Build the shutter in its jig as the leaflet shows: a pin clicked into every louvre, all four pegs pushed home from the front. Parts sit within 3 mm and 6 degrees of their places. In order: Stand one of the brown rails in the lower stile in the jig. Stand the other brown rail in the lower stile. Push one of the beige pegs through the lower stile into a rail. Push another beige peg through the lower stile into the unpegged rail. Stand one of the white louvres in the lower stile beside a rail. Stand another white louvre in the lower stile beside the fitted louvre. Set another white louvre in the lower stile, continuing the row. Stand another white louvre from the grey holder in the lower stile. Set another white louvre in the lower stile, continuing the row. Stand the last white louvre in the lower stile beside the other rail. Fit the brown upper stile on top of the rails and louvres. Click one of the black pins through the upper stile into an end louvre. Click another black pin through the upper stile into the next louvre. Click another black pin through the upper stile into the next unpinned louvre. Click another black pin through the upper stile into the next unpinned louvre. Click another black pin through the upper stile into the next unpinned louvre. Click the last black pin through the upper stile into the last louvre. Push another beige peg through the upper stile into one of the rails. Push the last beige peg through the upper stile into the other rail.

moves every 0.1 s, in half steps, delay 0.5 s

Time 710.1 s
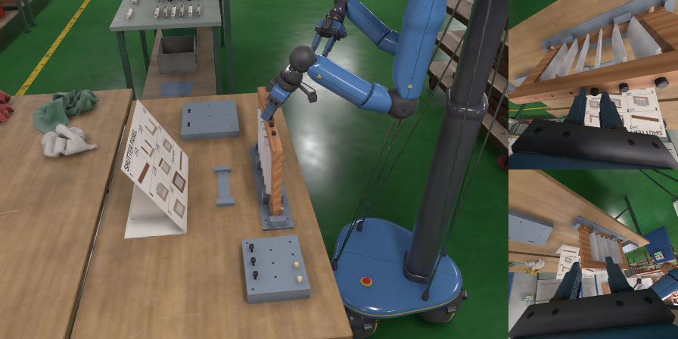C536 R555662658455568442579500439045e638655646 L504674563457588520459501409026e602655544

L473484437500482498500
L466506422500480498500
L470516426500482500500
L477516437500484500500
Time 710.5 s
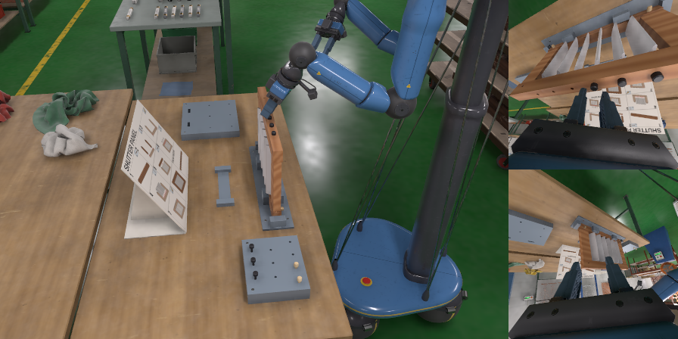C536 R555662658455568442579500439045e638655646 L504671562457588520459501409026e601655545

L481518439500484500500
L481520435500482500500
L483524433500482500500
L483526433498484500500
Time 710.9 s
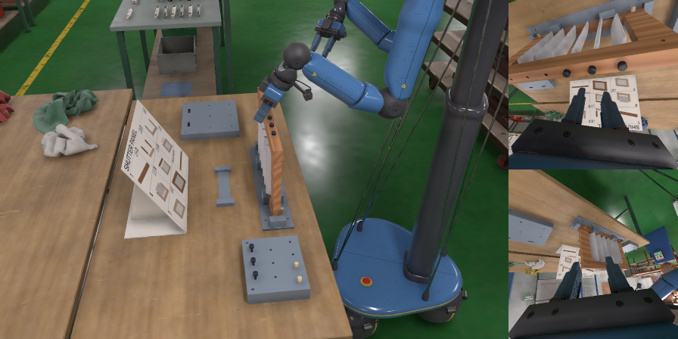C536 R555662658455568442579500439045e638655646 L498668548456588515471502404030e595654544

L487526439498484500500
L489526443500484500500
L489530439500484500500
L489534433498484500500
